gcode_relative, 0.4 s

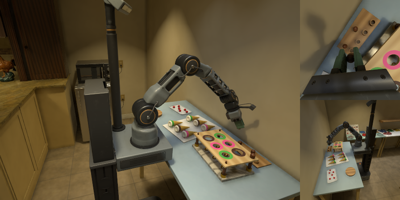R 622 -75 1016, 36 -36 -86, -71 -70 0, 21. Base. Camera -158 -756 1522, 29 88 -37, 95 -31 1

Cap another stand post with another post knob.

G91 G1 X-63.0 Y47.6 Z-7.1 A0.0 B0.0 C5.0 S0.0
